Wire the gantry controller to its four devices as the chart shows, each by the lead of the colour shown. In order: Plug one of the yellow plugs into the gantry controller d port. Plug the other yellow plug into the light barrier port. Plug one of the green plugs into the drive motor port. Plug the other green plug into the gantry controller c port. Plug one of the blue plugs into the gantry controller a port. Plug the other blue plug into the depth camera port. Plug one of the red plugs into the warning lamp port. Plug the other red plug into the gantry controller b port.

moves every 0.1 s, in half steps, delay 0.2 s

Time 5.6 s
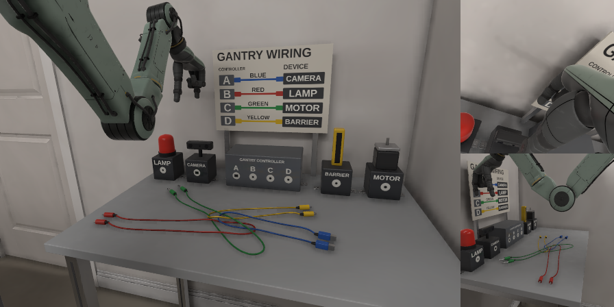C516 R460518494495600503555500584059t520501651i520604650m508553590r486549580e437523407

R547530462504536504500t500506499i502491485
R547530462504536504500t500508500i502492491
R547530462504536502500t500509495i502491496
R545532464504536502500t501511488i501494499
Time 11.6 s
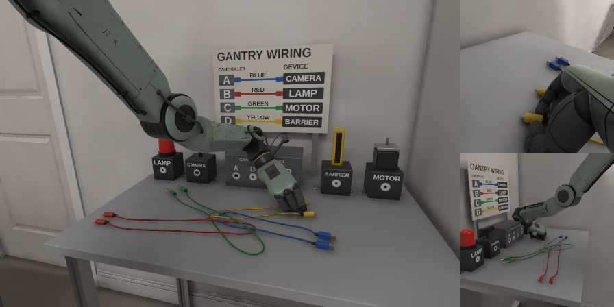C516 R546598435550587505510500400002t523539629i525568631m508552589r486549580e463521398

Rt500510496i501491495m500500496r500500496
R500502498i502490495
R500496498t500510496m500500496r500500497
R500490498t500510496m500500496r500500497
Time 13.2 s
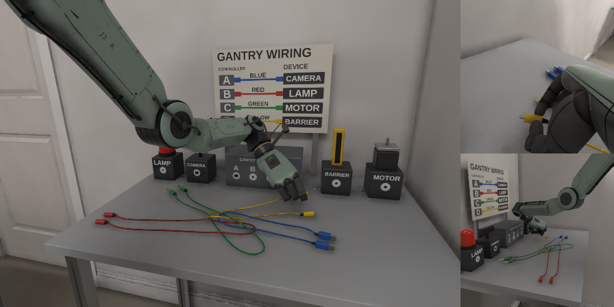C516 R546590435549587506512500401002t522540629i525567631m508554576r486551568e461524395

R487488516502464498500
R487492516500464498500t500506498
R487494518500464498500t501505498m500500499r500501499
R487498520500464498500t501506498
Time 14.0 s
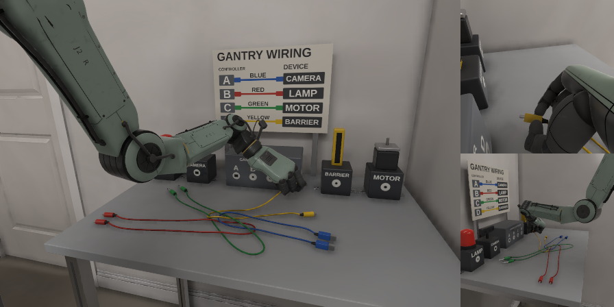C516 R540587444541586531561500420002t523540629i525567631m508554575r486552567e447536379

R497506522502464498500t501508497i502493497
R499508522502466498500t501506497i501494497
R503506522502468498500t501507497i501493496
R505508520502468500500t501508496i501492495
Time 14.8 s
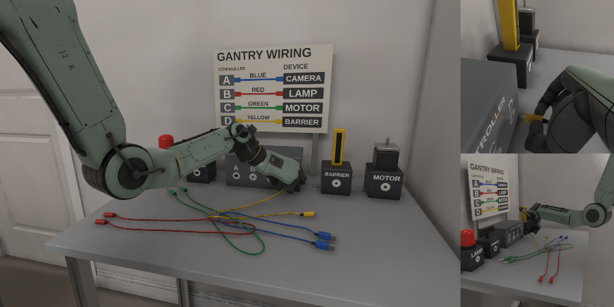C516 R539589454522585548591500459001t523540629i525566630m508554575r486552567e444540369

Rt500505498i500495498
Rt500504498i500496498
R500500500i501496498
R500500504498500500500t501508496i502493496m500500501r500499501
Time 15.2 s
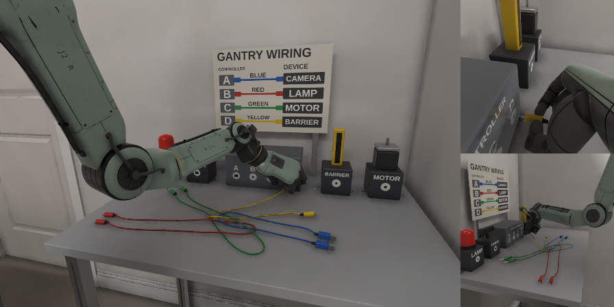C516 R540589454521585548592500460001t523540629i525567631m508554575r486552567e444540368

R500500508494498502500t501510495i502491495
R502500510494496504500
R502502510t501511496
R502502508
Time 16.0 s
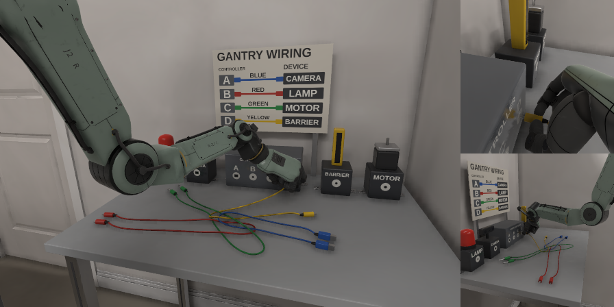C516 R540589456519587546592500462001t522541629i525567630m508554576r486551568e446539371

Rt502514493i502487493
Rt503516492i502485491
Rt503518491i503483490
Rt504520489i504481488
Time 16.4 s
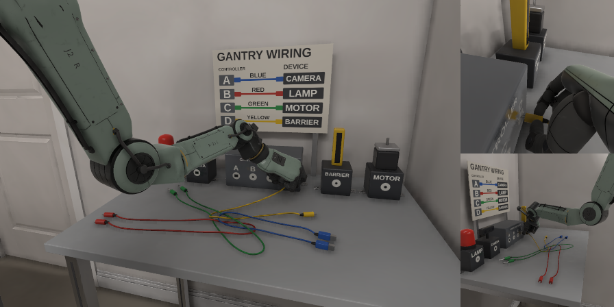C516 R540589457519587546592500462000t522541629i525566631m508554575r486551568e446539372

Rt503521488i503480487r500501499
R502498506t504521488
R502498508
R502498512
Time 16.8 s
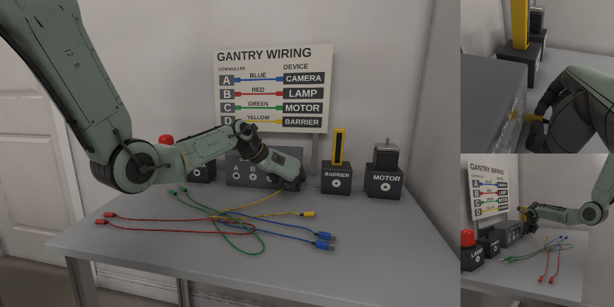C516 R540589457519587546592500462000t522541629i525566631m508554575r486552567e446539372

R503498514
R503496514
R503496516
R503496518
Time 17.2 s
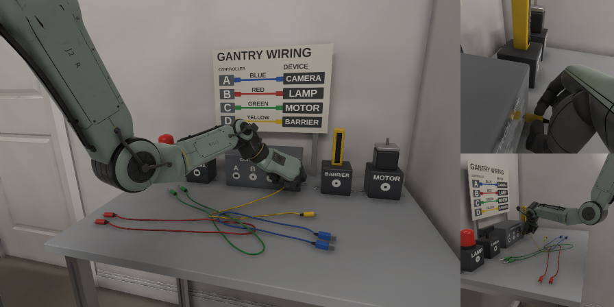C516 R540589458519587546592500461000t521541629i525566631m508554575r486552567e447538373

R505496518
hold
R503498514
hold
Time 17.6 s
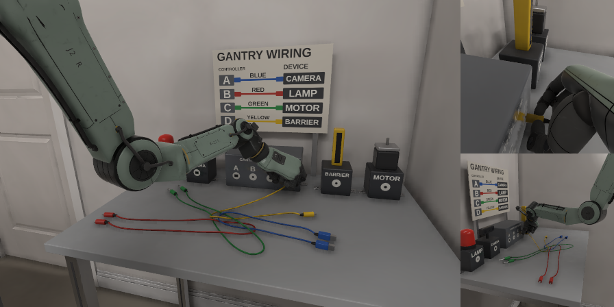C516 R541589459519587546592500461000t520541628i525566631m508554575r486552567e447538374

hold
R502498506t503511495i502489494
R500498504t499500500i500499500
R500500502t500499500i500501500
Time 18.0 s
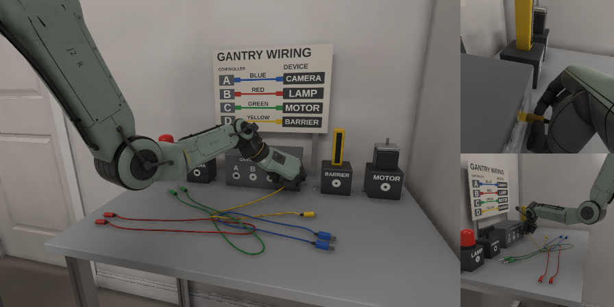C516 R541589459519587546592500461000t520541628i525566631m508554575r486552567e447538374

R500500500
Rt501499500i500501500
hold
Rt500495499i499505499m500500501r500500501
R498500498t501494500i498509499m500499506r500498505
R498494496t501496500m500498509r500496508
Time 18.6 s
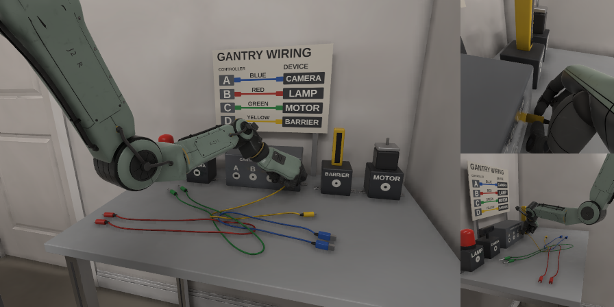C516 R541589459519587546592500462003t520539629i525568631m508554575r486552567e447538373

R496484492t501500500i499503500m500498509r500497508
R495472486t501503500i500499500m500500507r500499506
R491462480t501499500i500502500m500501505r500500505
R489454472
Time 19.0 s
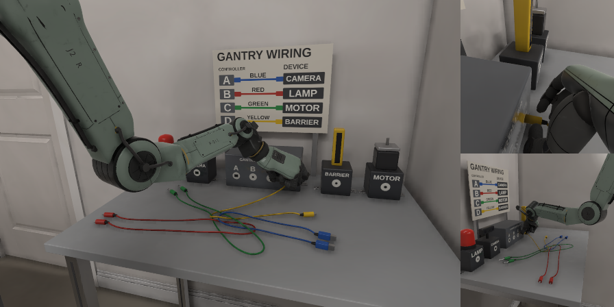C516 R540587458519587546592500462011t521534628i523577630m508552584r486548575e446538373

R489452470
R493470480m500500501
hold
hold
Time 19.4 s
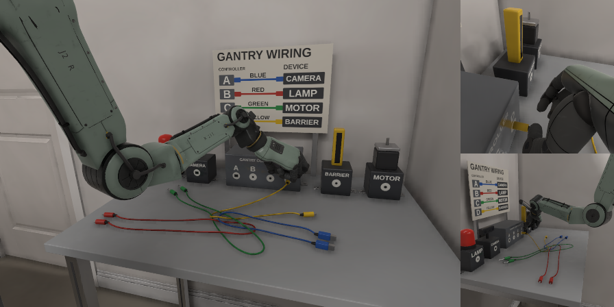C516 R538578452519587546592500462013t522534628i523578630m508552589r486548579e443540368

hold
hold
hold
R503500484500514500500
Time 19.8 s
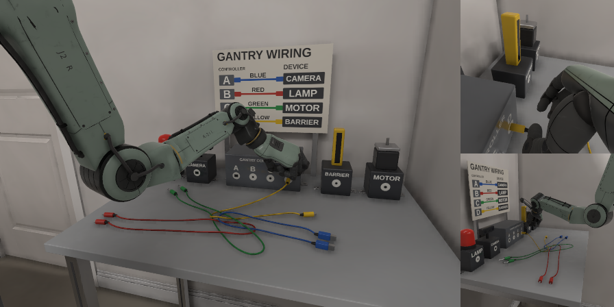C516 R538577452519587546592500462013t522534628i523579630m508552590r486548580e443540368

R505500470500528500500
R503504464500534500500
R503508462500536500500
R505510462500538500500
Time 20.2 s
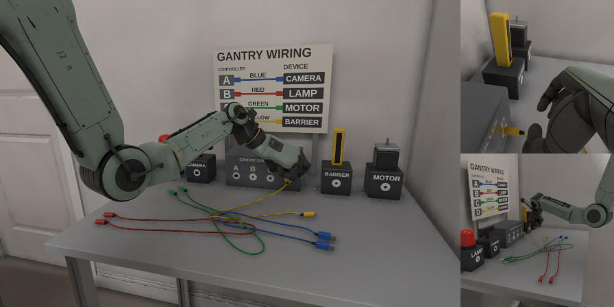C516 R539577448524587544588500452013t522534628i523579630m508552590r486548580e443540368

R505512462498538500500
R505514462498538500500
R505514464500538500500
R505518464500538500500
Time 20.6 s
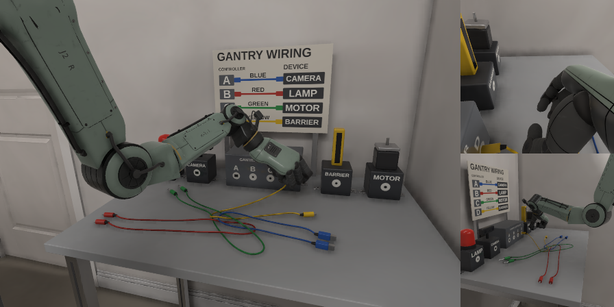C516 R540579439535587536571500430013t522533628i523579630m508552590r486548580e443540370

R505520464498538500500
R507518466498538500500
R507520468498538500500
R505522470498538500500
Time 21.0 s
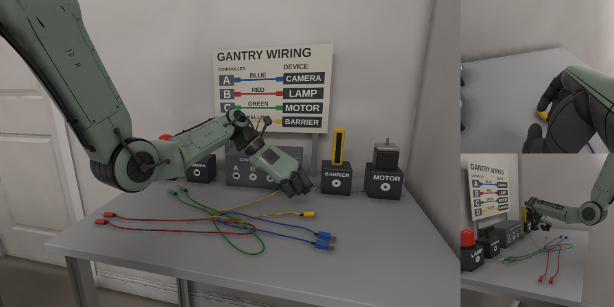C516 R541583431544586525548500412013t522533628i523579630m508552590r486548580e446538373

R505524472500534502500
R505522476500532502500
R503520480500528500500
R500512488500516500500
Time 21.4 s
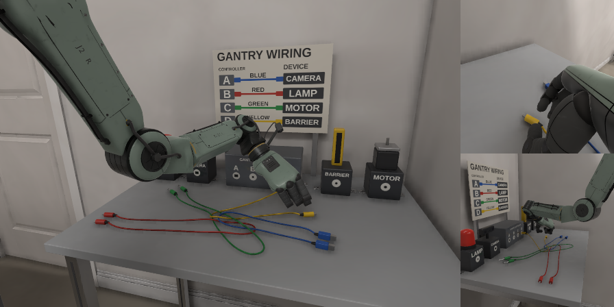C516 R543588423549586511522500402013t522533628i523579630m508552590r486548580e451535379

R500504496
R500500500
hold
R502502500
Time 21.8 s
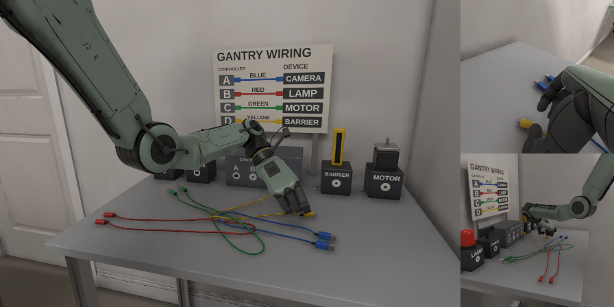C516 R543590420550586505509500400013t522533628i523579630m508552590r486548580e454533382

R510518500
R518532501
R516532503500500502500
R508524502
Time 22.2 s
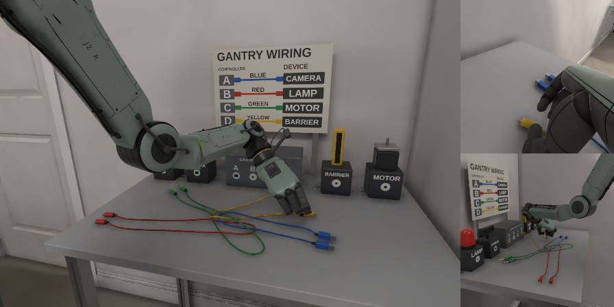C516 R544592420550586505509500400013t522533628i523579630m508552590r486548580e455532382

R502516500500500500500
R498512500
R498506500
hold
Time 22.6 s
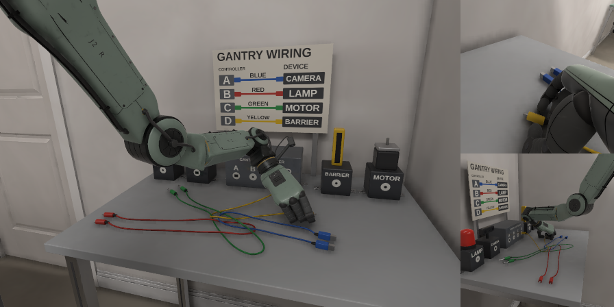C516 R547598420550587504508500400013t522533628i523579630m508552590r486548580e458530385

Rt499501501i500499501
Rt499504501i500496501
Ri500495500
Rt499504500i500495500
Ri501495500
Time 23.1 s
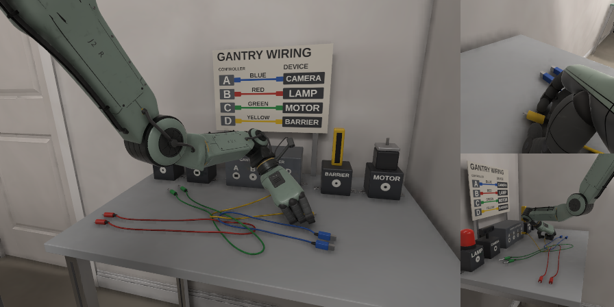C516 R547598421550587504509500400011t523535629i524577631m508552590r486548580e458530385

Rt499502500i500495500
Rt499502500i500495500
Rt499503500i500495500
Rt499500500i500499500
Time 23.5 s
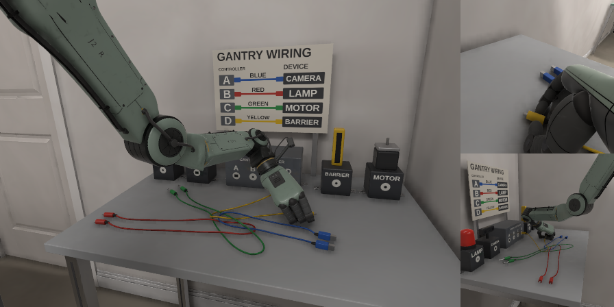C516 R547598421550587505509500400004t523538629i524571631m508552590r486548580e458530385

Rt500502499i501497498m500500499r500500499
Rt500506497i501494496m500500496r500500496
Rt501509496i502492495
Rt500508497m500500496r500500496
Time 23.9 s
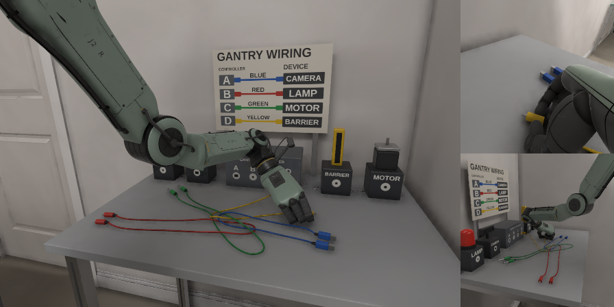C516 R547598421550587504509500400002t523539628i524568631m508552589r486548579e458530385

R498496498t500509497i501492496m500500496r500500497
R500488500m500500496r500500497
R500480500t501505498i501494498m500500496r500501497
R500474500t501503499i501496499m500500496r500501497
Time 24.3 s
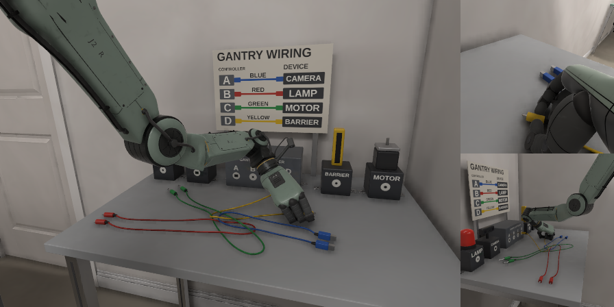C516 R546598420550587504509500400000t522541628i525567630m508552584r486549574e458531385

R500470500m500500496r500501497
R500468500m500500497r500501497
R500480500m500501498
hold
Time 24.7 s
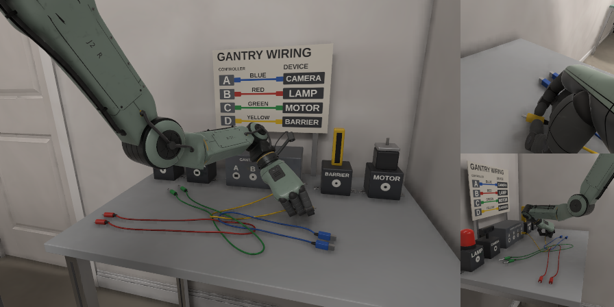C516 R547593420550587504509500400000t522541628i525567631m508553579r486550570e457531384

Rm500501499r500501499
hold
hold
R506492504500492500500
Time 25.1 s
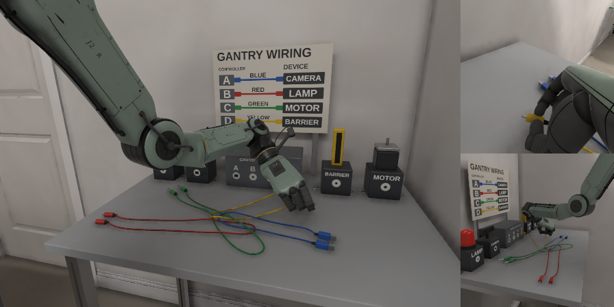C516 R547590420550587504509500400001t522541628i525567631m508554576r486551568e457532383

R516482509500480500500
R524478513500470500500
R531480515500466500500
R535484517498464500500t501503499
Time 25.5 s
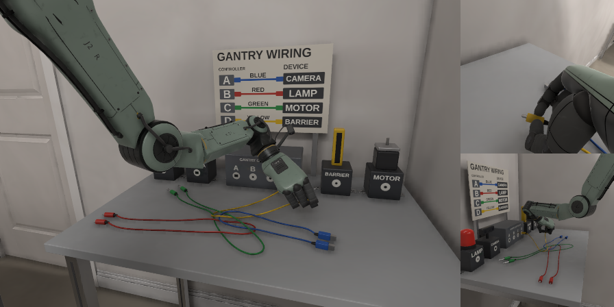C516 R549588422549587509519500402001t522541628i525567631m508554576r486551568e456532382

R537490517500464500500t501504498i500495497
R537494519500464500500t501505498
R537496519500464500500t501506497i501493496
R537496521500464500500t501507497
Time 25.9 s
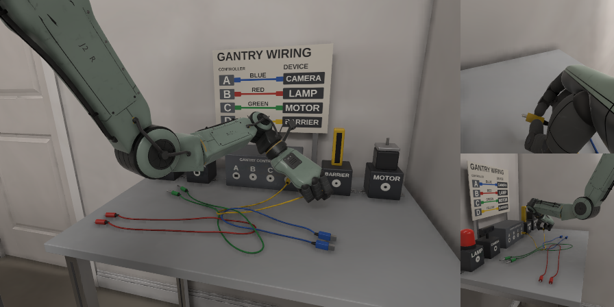C516 R556585426544587521544500410001t523540628i525567631m508554576r486551568e455534378

R537500521500466500500t502509496i502492495
R535502521500466500500
R535504523502464500500t501510496i502490495
R535506527502464500500
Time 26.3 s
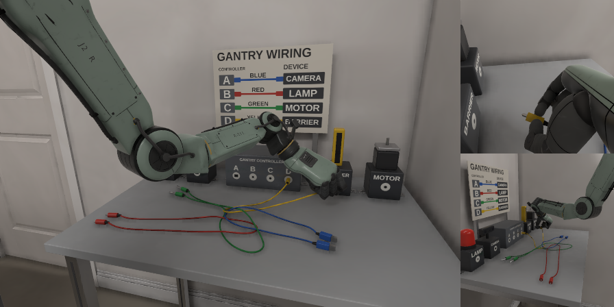C516 R564585432536588531567499425001t523541628i525567631m508554576r486551568e457534376

R533508527500464500500
R529510527500464500500
R527512527500468500500
R523510527500470500500
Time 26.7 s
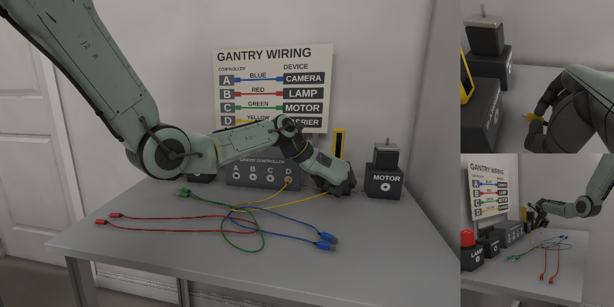C516 R571586438525588539584499447001t523541628i525567631m508554576r486551568e461533375

R515510525500472500500
R509508516502482500500
hold
Rt500508497i501492495m500500499r500501499
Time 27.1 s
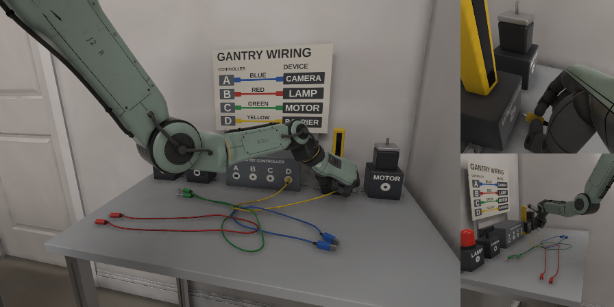C516 R575589443516589543594499466001t523541628i525567631m508554576r486551568e466531375

Rt501505498i501495497
Rt501504499
hold
R500500502498498500500t500506498i501494497m500500501r500499501
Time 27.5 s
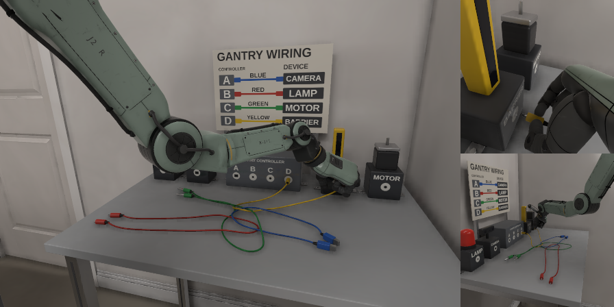C516 R576589444516588544594500467001t523540629i525567631m508554575r486552567e467530375

R502500504494490502500t500510496i501491495
R502498506492486504500t501510495
R504498506494490502500t501511495i502490495
R504498506
